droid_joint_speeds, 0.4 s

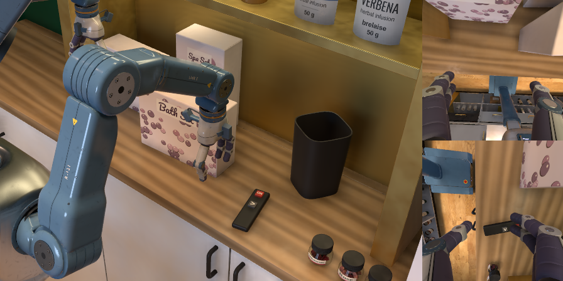R joints 166 2 105 0 -56 -7, 516 -227 1175, 8 2 -100, 99 11 8, 66, tips 0 -45 146, 12 38 146, -12 38 146. L joints 162 0 81 0 -80 90, 547 225 1268, 0 0 -100, 0 -100 0, 126, tips 0 75 145, 12 -74 147, -12 -74 147. Torso joints 777. Camera -300 -876 2001, 63 51 -59, 64 -77 2

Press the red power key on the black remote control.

[0.01, 0.41, 0.24, -0.51, 0.34, 1.55, 0.48, 0.000, -0.019, 0.002, 0.000, 0.032, 0.002, 0.000, 0.032, 0.002, 0.00, 0.00, 0.00, 0.00, 0.00, 0.00, 0.00, 0.000, 0.000, 0.000, 0.000, 0.000, 0.000, 0.000, 0.000, 0.000, 0.000]
